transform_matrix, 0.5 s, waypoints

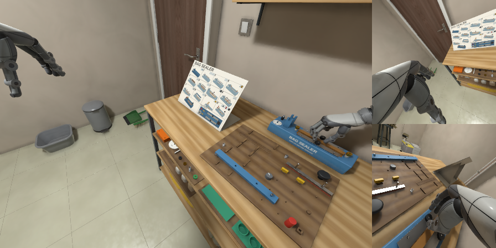R 628 -571 98, 2 4 -100, 47 88 4, 25, tips 15 30 134, 26 71 136, 7 71 135, -11 44 71. L 472 398 414, 0 0 -100, -100 0 0, 104, tips 9 10 133, 25 -112 135, 6 -113 135, -11 -113 131. Base. Camera 138 4 570, 76 5 -65, 6 -100 0
right matrix: -0.884 0.467 0.019 0.628 0.468 0.883 0.041 -0.571 0.002 0.045 -0.999 0.098; gripper: 0.025; thumb: 0.015 0.030 0.134; index: 0.026 0.071 0.136; middle: 0.007 0.071 0.135; ring: -0.011 0.044 0.071
left matrix: 0.000 -1.000 -0.002 0.472 -1.000 0.000 0.001 0.398 -0.001 0.002 -1.000 0.414; gripper: 0.104; thumb: 0.009 0.010 0.133; index: 0.025 -0.112 0.135; middle: 0.006 -0.113 0.135; ring: -0.011 -0.113 0.131
base: 0.000 0.000 0.000

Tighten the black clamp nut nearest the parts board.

right matrix: -0.892 0.452 0.016 0.627 0.453 0.891 0.041 -0.570 0.005 0.044 -0.999 0.084; thumb: 0.015 0.029 0.134; middle: 0.008 0.072 0.135
left matrix: 0.000 -1.000 -0.001 0.473 -1.000 0.000 0.000 0.398 0.000 0.001 -1.000 0.414
